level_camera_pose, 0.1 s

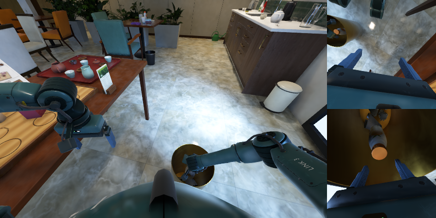R 182 741 319, 21 89 40, -89 1 46, 75. L -229 366 219, 0 100 1, -100 0 -5, 106. Base. Head 0 43. Camera 1179, 0 68 73, 100 0 0
R545685330521589540411501546075 L443592305500600501400500495106 B500500500 E500500

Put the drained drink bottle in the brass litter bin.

R546685330521589540411501546097 E499499
